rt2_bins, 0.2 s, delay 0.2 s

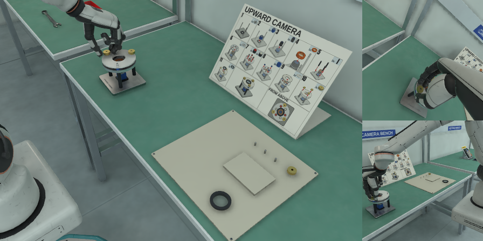R 569 399 121, 0 0 -100, 99 -13 0, 29, tips 21 41 177, 33 91 178, 9 91 178, -14 57 94, -30 55 85. Camera 101 -565 720, 48 56 -68, 76 -65 0

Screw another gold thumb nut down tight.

0 128 128 128 128 128 128 223 128 132 128 128 125 128 128 125 128 128 128 128 128 128 128
